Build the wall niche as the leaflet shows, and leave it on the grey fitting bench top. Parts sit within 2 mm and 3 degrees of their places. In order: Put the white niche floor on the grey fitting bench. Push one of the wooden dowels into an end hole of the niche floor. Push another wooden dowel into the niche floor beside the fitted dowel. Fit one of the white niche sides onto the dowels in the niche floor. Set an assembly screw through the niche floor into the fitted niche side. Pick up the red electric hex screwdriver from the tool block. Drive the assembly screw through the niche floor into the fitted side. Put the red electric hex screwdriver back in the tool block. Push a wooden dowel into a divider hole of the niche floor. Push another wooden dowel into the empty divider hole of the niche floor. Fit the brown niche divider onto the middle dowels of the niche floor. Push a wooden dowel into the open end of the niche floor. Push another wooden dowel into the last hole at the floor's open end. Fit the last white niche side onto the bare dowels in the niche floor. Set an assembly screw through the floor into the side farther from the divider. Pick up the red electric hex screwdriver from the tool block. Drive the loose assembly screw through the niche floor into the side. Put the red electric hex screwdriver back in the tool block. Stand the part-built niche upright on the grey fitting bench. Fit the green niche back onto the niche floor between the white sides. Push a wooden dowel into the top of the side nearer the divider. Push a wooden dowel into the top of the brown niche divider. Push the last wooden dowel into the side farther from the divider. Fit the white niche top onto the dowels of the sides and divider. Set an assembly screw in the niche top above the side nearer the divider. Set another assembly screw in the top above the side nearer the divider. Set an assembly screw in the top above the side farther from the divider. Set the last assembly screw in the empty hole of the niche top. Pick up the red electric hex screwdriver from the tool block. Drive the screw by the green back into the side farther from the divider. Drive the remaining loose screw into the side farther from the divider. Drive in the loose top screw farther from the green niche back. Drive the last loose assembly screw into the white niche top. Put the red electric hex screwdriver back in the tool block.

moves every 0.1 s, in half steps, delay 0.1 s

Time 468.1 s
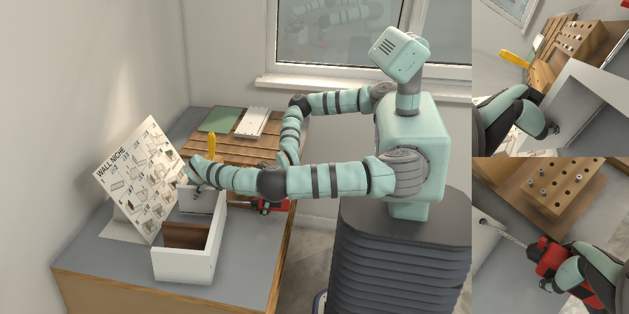C531 R516713508458563435508575566012t508524605i522553601m504543592e555649587 L460703521477597503490501400011t504477603i519454605m505454606e520641451

R481490501494498500500 L524498502
hold
R483490502
R483490502
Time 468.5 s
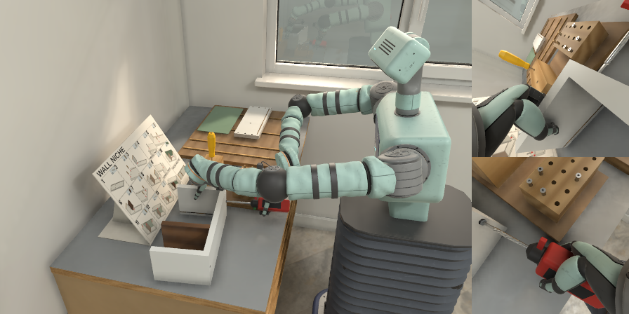C531 R516713508457563435509575566011t508524605i522553601m504543592e555649586 L461703521477597503490501400011t502477603i519454605m505453606e520641450

R482490504
hold
R504494501500500500500 L506492500500500500500
hold
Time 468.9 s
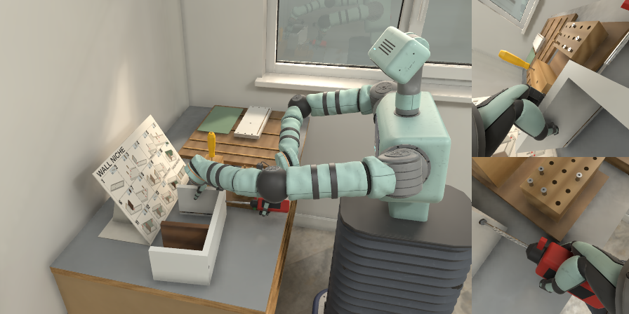C531 R516713508457563435510575566011t508524605i522553601m504543592e555649586 L461703521477597503490501400011t502477603i519454605m505453606e520641450

hold
Lt513457475
hold
hold
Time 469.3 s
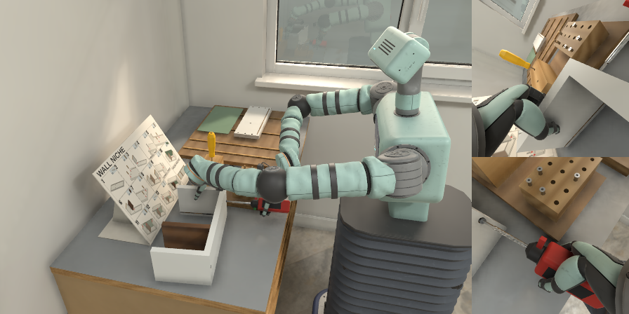C531 R517714507457564436510574567012t510524605i523553601m504543592e555649585 L461703521477597504491502400011t504477603i520454605m505453606e520641450

R495492503 L510492501
R493492502 L515492500
R491492502498498501500 L516494500
R489490501 L518494503
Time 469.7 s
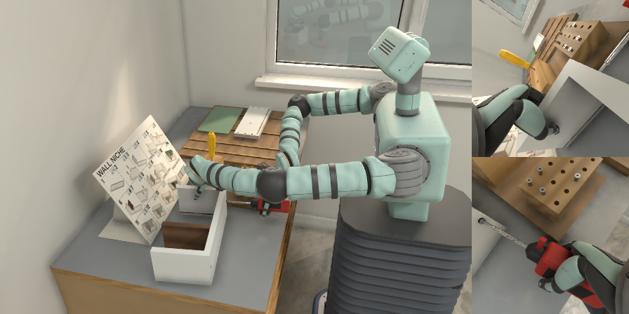C531 R516714508457564436510573567011t509524605i523553601m504543592e555648585 L461703521477597504491502400011t503477603i519454605m505453606e520641450

R487490503 L520494503
R485490502493496502500 L520496503
R485490502 L522496504
R485490502
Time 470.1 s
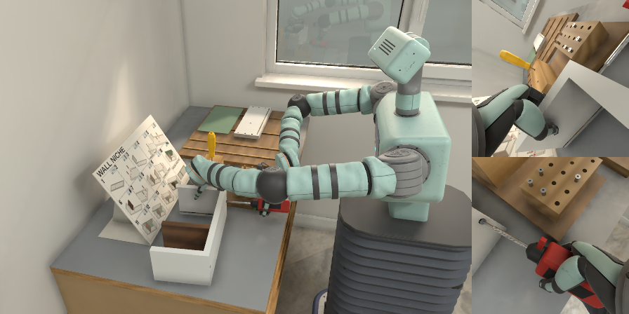C531 R516714508457565437510573568011t508524605i523554601m504543592e555648584 L461703521477597504491502400011t502477603i519454605m505453606e520641449

R504494501500500500500 L506492500500500500500
hold
hold
hold
